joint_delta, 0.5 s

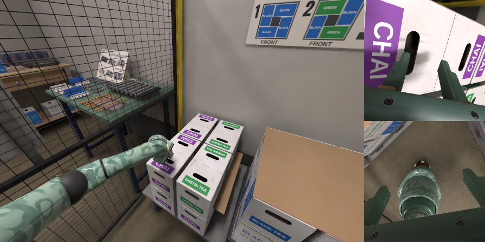R joints 51 137 -36 132 -82 90 -158, 272 -449 742, 0 1 -100, -65 -76 0, 110. L joints 59 32 -57 77 50 -74 -40, 677 251 436, 55 6 -83, 82 -22 53, 44. Torso joints 224. Base. Head 17 33. Camera 202 26 997, 80 25 -55, 29 -96 0

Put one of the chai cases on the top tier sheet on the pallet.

L510464491423475552469500 B500500500 E499499
